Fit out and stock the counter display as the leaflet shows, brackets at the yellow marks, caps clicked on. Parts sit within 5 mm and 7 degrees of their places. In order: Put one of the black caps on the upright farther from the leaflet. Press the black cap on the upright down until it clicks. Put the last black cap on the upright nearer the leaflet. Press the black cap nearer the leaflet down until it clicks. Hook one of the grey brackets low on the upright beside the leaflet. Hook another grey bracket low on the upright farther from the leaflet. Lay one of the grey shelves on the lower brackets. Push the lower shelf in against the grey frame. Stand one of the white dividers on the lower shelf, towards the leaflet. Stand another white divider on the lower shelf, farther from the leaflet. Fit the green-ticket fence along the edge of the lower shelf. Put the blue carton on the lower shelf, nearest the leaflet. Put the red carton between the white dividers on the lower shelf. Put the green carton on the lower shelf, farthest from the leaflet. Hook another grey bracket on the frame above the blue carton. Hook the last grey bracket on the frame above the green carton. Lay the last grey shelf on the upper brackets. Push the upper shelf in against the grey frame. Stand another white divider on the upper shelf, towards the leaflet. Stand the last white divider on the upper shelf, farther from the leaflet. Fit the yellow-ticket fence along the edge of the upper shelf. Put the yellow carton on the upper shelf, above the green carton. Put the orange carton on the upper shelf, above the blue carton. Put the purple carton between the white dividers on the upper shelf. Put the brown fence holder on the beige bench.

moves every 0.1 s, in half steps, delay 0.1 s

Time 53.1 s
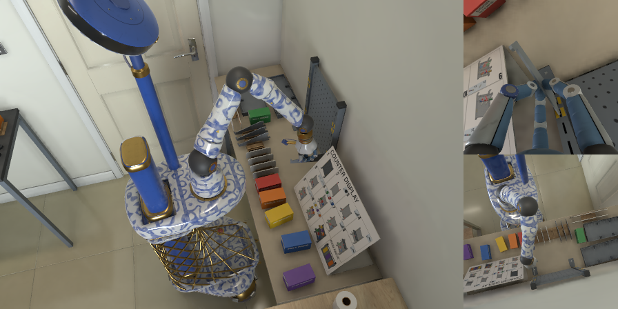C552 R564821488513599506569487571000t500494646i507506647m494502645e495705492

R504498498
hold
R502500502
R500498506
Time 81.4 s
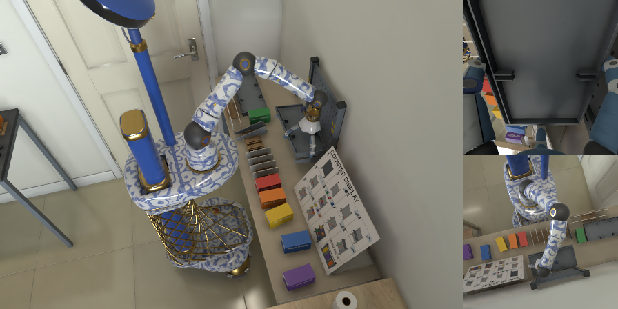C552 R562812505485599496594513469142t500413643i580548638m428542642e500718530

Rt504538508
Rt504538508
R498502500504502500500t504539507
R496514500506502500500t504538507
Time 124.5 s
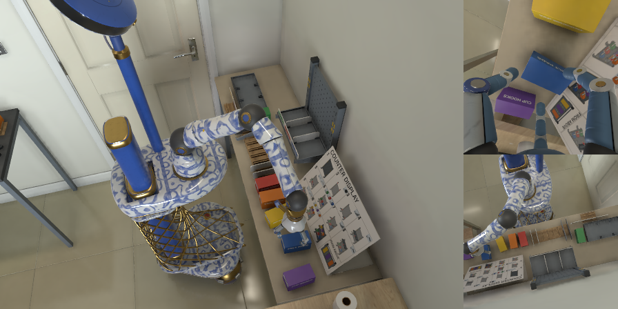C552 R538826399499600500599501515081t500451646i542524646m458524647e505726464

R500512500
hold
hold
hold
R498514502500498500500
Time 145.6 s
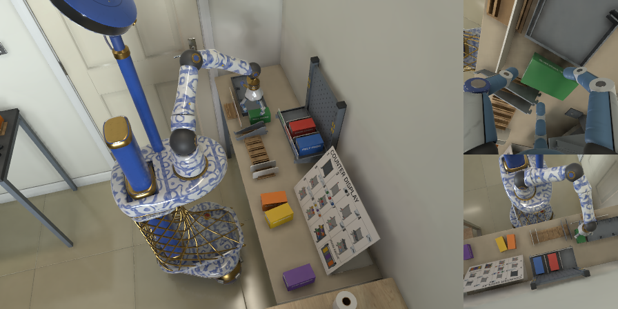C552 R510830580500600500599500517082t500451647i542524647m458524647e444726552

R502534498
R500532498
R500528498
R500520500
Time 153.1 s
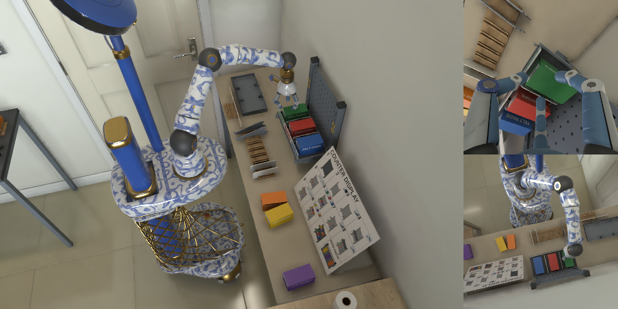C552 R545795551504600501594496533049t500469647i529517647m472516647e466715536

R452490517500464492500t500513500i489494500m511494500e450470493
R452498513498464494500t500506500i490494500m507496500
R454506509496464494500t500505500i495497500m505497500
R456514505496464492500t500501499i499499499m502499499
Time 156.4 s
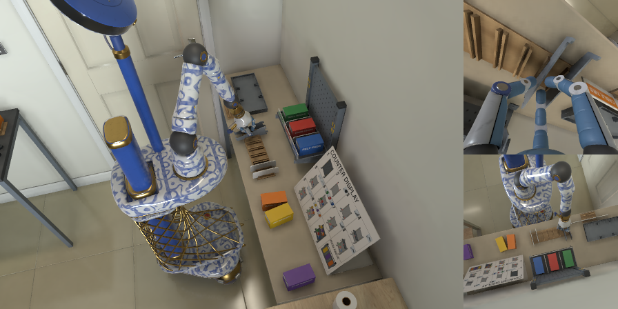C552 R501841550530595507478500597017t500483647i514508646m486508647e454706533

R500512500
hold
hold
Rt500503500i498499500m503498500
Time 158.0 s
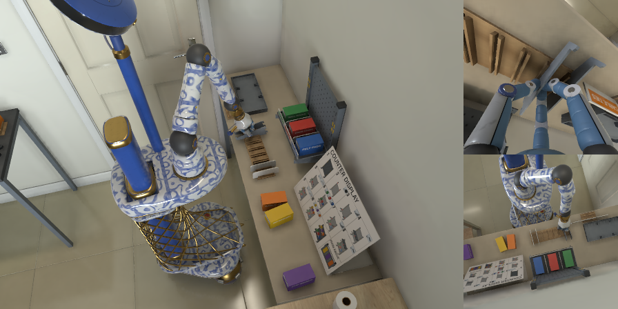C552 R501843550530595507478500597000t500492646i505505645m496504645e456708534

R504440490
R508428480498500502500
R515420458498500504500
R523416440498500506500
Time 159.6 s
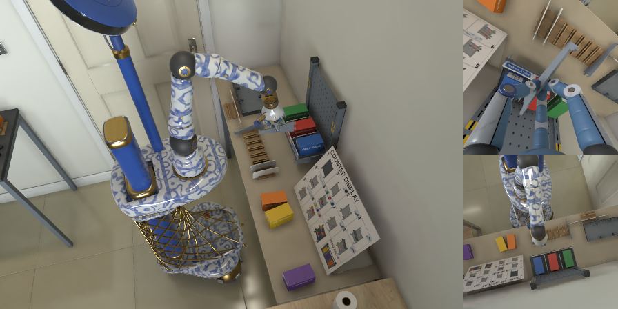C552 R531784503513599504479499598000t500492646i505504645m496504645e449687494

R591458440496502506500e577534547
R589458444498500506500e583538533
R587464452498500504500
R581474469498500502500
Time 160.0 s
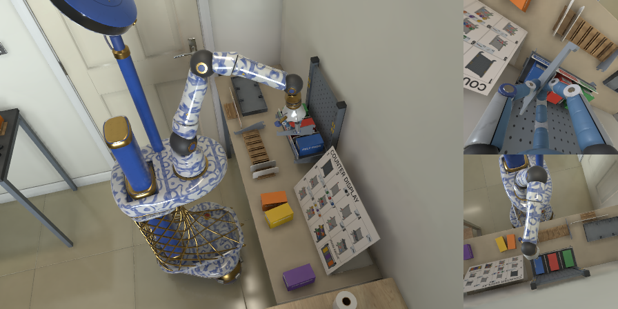C552 R550775491508600502480499598000t500492646i505504645m496504645e464693503

R564486487
R544494499
R524498504
R508500504
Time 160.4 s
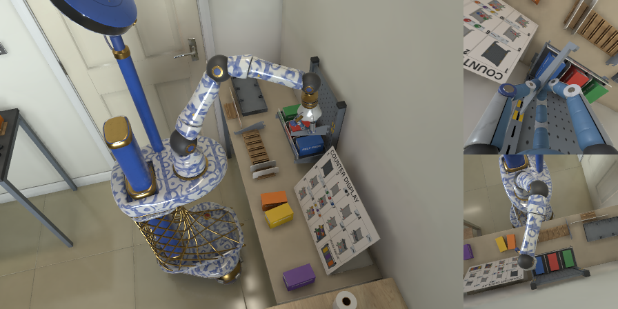C552 R562773489507600501480500598000t500492646i505504645m496504645e478701505

hold
hold
R500500500502502496500
R504502502502502494500
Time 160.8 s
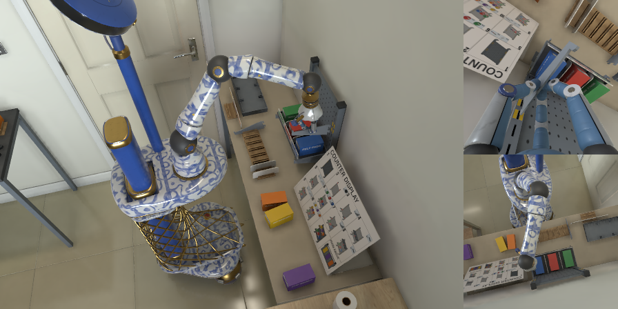C552 R562773489508600502480500598000t500492646i505504645m496504645e478701505

R508500502502502494500
R512500504
R510500502500500498500
R506500500
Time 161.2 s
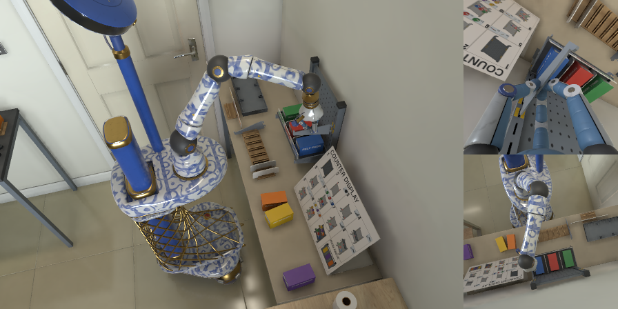C552 R564774489511599503481500598000t500492646i505504645m496504645e478701505

R502498498
R502498498
R502500502
R500500506
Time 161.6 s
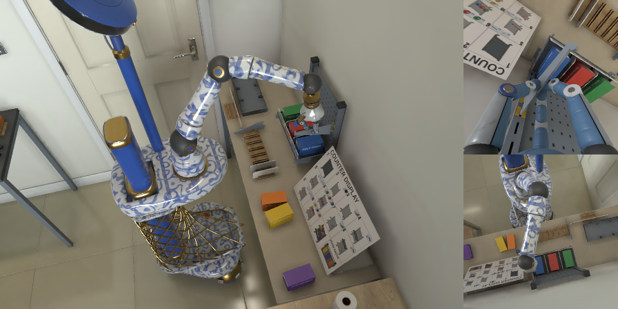C552 R565774489511599502481500598000t500492646i505504645m496504645e479702505

R500498502
R502498496
R502500498
R502500506
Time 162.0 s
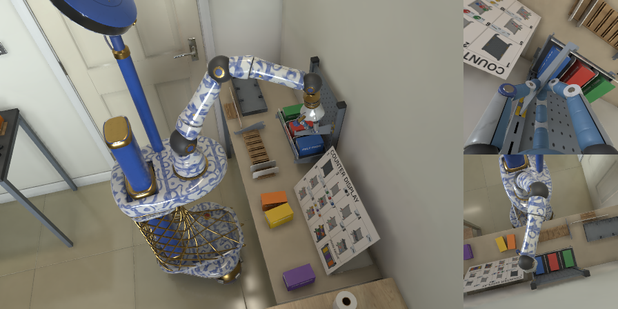C552 R565774489511599502481500598000t500492646i505504645m496504645e479702505

R502498506
R504498500
hold
hold
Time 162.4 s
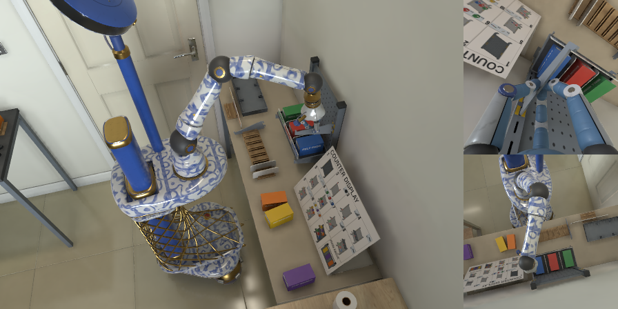C552 R566774490511599502481500598000t500492646i505504645m496504645e480702505

R500498500
hold
R502498500
R504498502500500502500
R506496502500500504500
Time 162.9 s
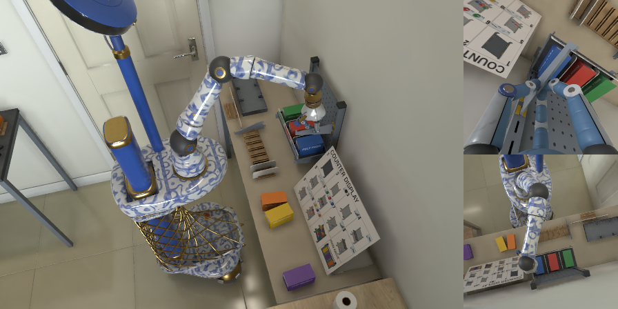C552 R566773490511599502481500598000t500492646i505504645m496504645e480702505

R508496502500500506500
R508496500
R506502500498500502500
R500508500
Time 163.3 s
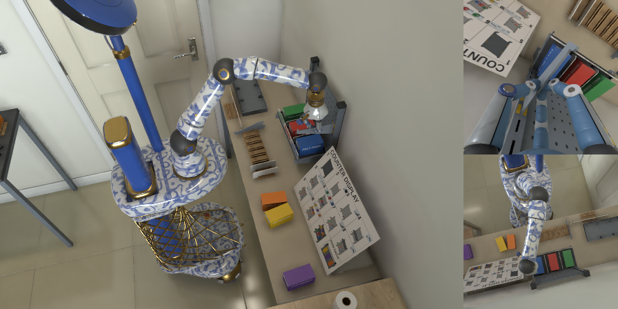C552 R568773490508600502481499598000t500492646i505504645m496504645e483705505

R500512500
R500514500t500523485i475485479m526484477
R498510500t500508496i491494494m510494494
Rt500499500i501500500m499500500
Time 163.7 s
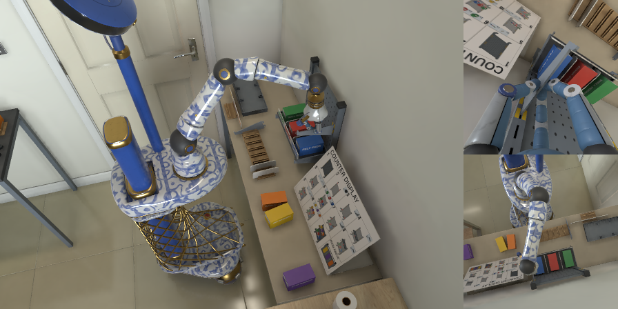C552 R568776490508600502481500598000t500491646i506505645m495505646e483705505

R500502500t500499500i501500500m499500500
Rt500499500i501501500m499501500
Rt500499499i501501499m499501499
Rt500495499i504502499m494503499
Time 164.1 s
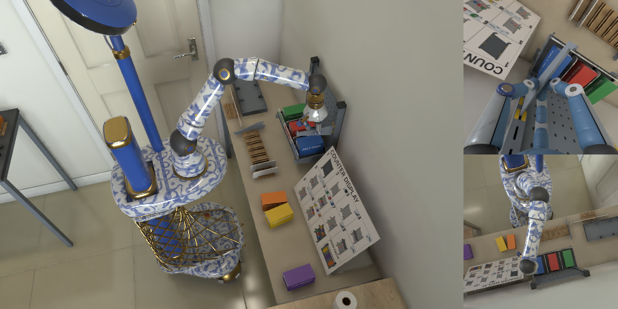C552 R568776490508600502481500598004t500489647i508506645m493506646e483705505

Rt500494500i505502501m494502500
Rm494501501
Rt500499501i503501502
R500496500i502500501
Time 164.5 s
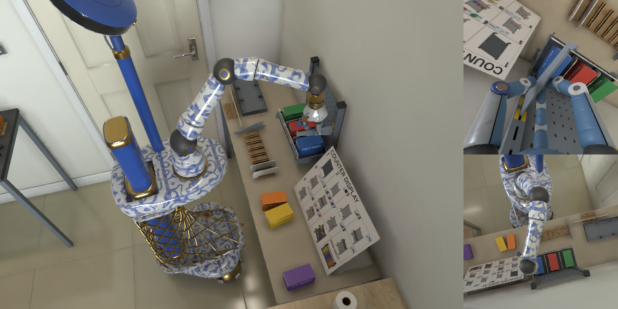C552 R568776490508600502481500598015t500483646i512508646m487508646e483705505

R498480500e498500504
R494462502
R486450526502508500500i501500500
R479452550504516498500
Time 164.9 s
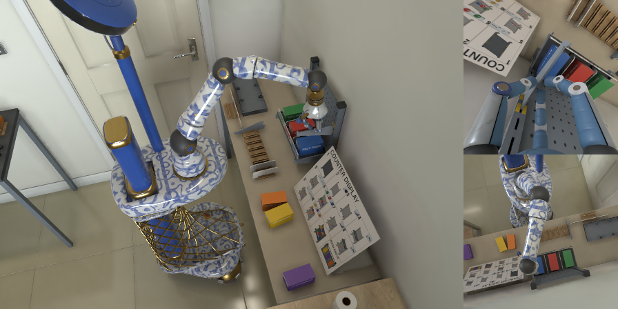C552 R567771491508600502481500598015t500484647i513508646m487508646e483705505

R463482569504522496500
R447518575506526496500
R435546571508528496500e428472527
R431558563508526496500
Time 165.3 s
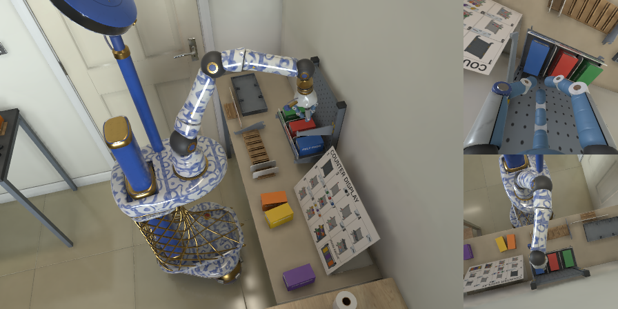C552 R559770505511599504498497600016t500484647i514508646m487508646e473700509

R431564559506526496500
R433564557506526496500
R433564559508526496500
R431564559508526496500e450492513
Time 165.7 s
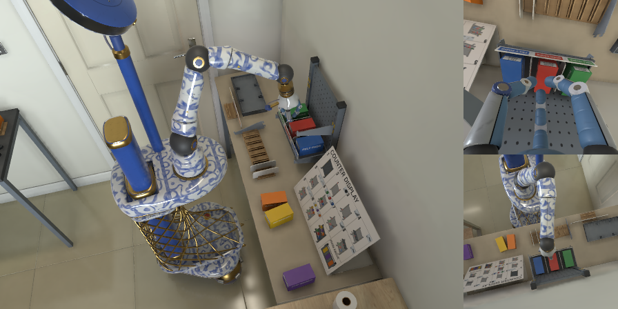C552 R545783518516599506517492598016t500484647i514508647m487508646e459695512

R431564559508526496500e452498519
R431564559508526496500
R431564561508528496500
R431564559508528496500
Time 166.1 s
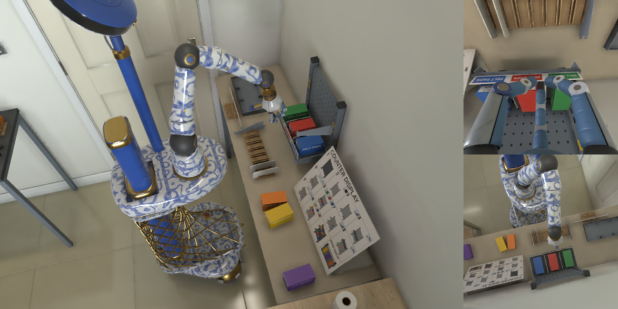C552 R530797530520598508535485593016t500484647i514508647m487508646e449694515

R433566559508526496500
R433566559508526496500
R431564561508526496500
R431564561508526496500e459528551
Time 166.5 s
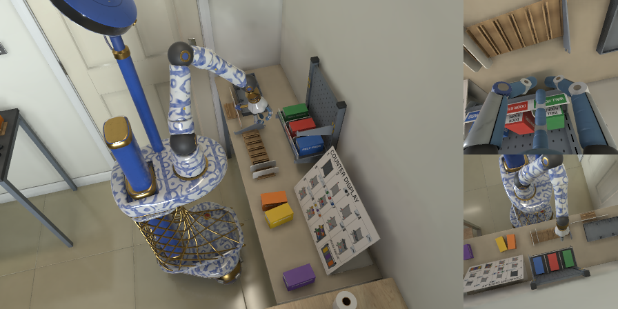C552 R517811543525596508552479583016t500484647i514508647m487508646e442696522

R431564559508524496500e455534553
R433566557508524496500e457538551
R445566547506520498500e473538544
R459566535504514498500
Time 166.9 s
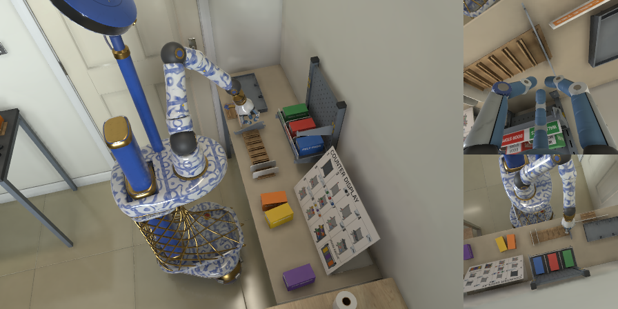C552 R503824555530595507565474571016t500484647i514508647m487508646e432703533

R478556520504508500500
R492540506
R500520500
hold
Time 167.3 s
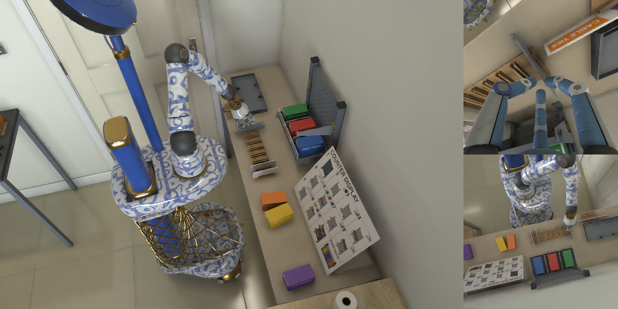C552 R499835558531595507569472567016t500484647i514508647m487508646e435709539

hold
hold
R502512500
R502526500498500502500
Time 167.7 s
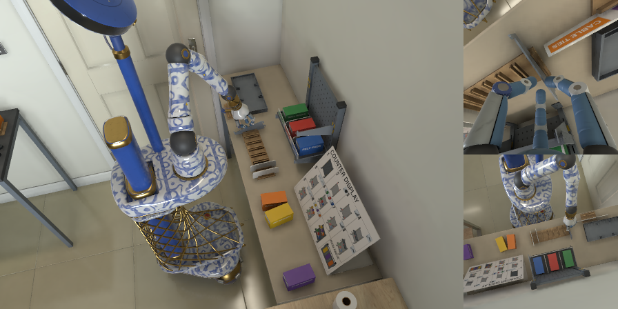C552 R499835559531595508569472567016t500484647i514508647m487508646e435709539

R502532500
R500530500
R500524498
R500518498
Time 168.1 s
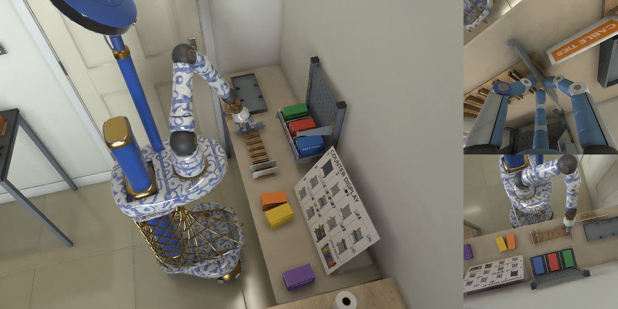C552 R499842559530595507569473567016t500484647i514508647m487508646e440712541

R500510500
hold
hold
Rt500503500i498499500m502499500
Rt500506500i496498500m504498500
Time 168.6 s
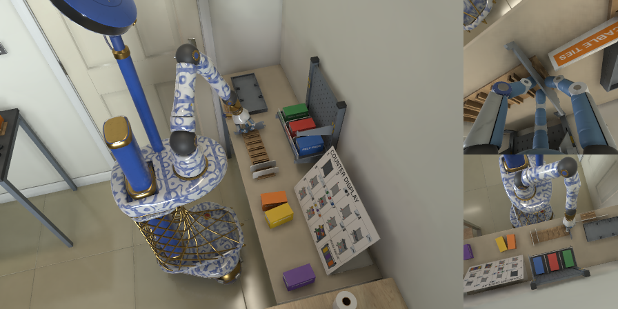C552 R499844559530595507569473567016t500484647i514508647m487508646e444712541

Ri496498500
Rt500506500i496498500m504498500
Rt500506500i496497500m504497500
Rt500506500i499500500m504497500
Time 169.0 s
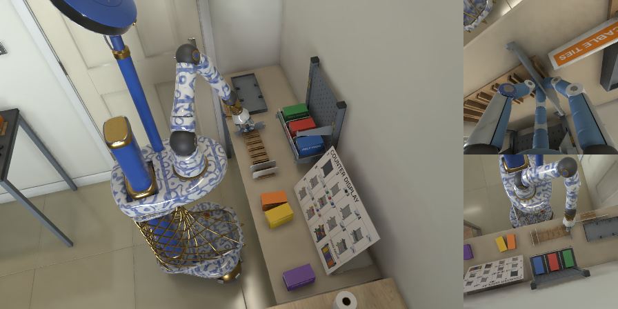C552 R499844559530595507569473567006t500491647i511506647m491506647e444712541

Ri500500499m505497500
Rt500507496i492495495m507496496
Rt500518488i477486484m520488484
Rt500528479i466480471m531482470
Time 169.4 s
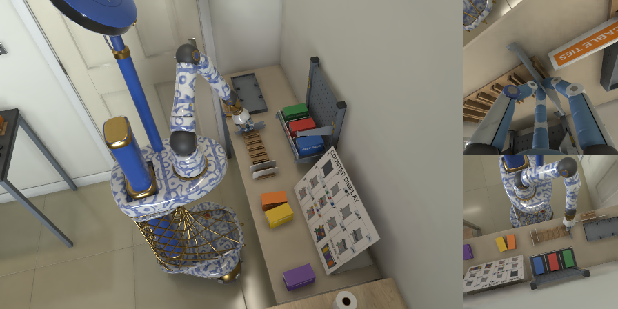C552 R499844559530595507569473567001t500494647i510507647m494504647e444712541

R500496500t500530477i464478466m533480466
R500482500m533481467
R502464500
R506446502
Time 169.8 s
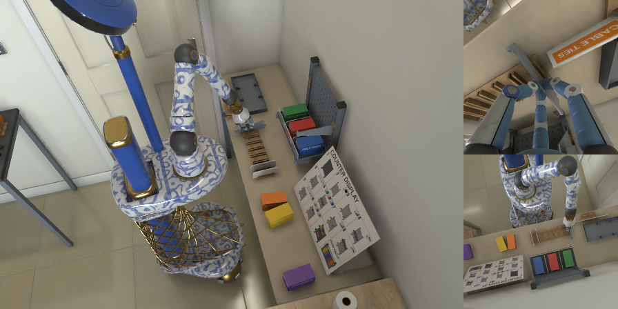C552 R499841559530595507569474568000t500495646i508506646m495503645e442712541

R514434504500500502500
R536426511500500504500e464492493
R556422515498500508500
R566420517496500508500
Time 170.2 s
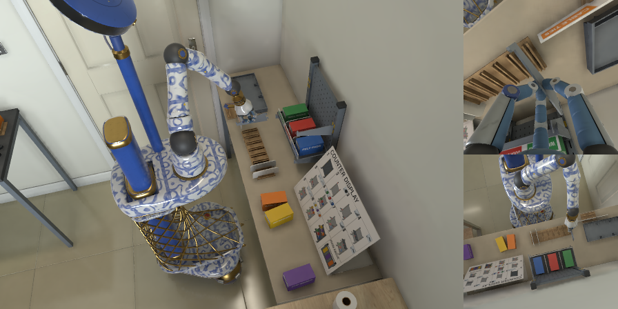C552 R504827560527596507569475567000t500495646i508506646m495503645e433709539

R568418515498502508500
R566416513498502508500
R566414507498502508500e532500497
R562414501498500508500e536500497
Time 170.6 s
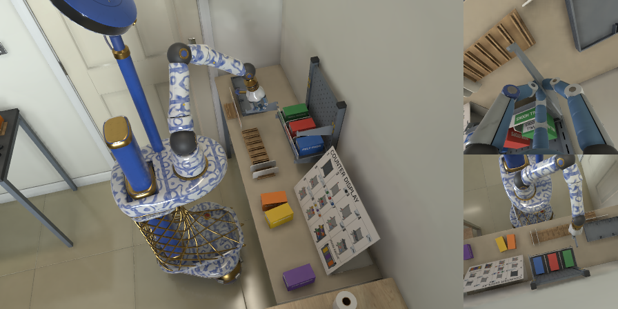C552 R518810563521598505572481567000t500495646i508506646m495503645e437708538

R560412495498500508500
R558410489498502510500
R556408483498502510500
R554410481498500508500
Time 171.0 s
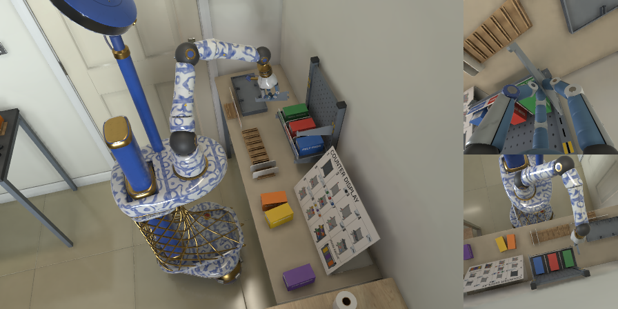C552 R530792561514599503573488567000t500495646i508506646m495503645e445708537

R554412481498500508500
R556428487498502506500e558516497
R558450495498502506500e562526503
R550476503e554528505
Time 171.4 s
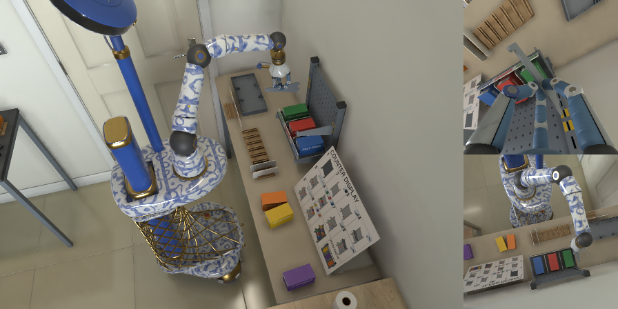C552 R541775558508600501574493566000t500495646i508506646m495503645e456708534

R538492505
R520500504
hold
hold
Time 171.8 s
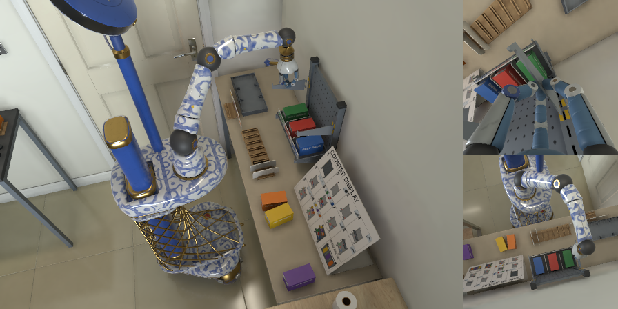C552 R548773559507600501575494566000t500495646i508506646m495503645e465713535

hold
R502498500502498496500
R504500498504496494500
R508500498502496494500
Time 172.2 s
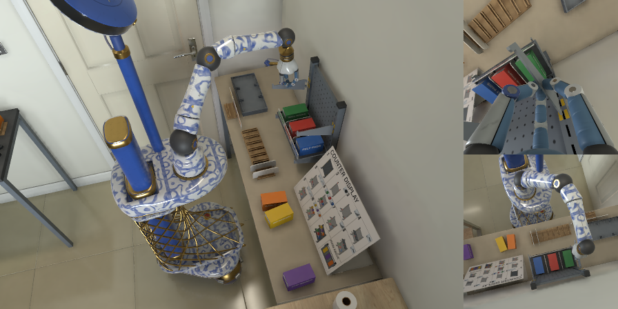C552 R548773559509600502574492567000t500495646i508506646m495503645e465713535

R510500500
R510500502
hold
R504498498
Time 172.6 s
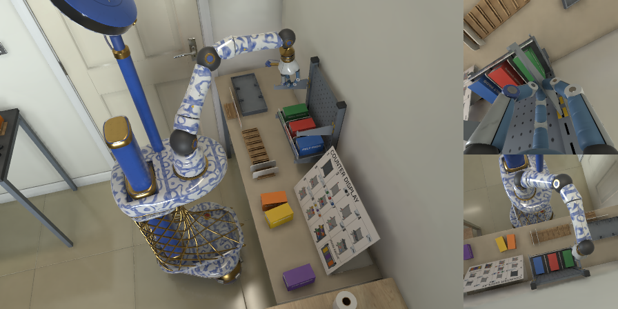C552 R550773559511599503573491568000t500495646i508506646m495503645e465712534

hold
R502500502
R500498506
R502498502
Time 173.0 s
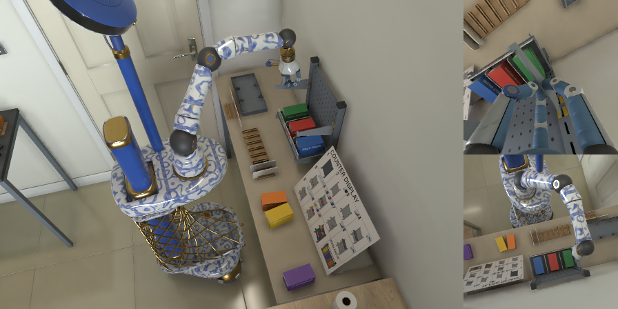C552 R551773559511599503573490568000t500495646i508506646m495503645e466713534

R504500494
R502500498
R500498506
R502498506
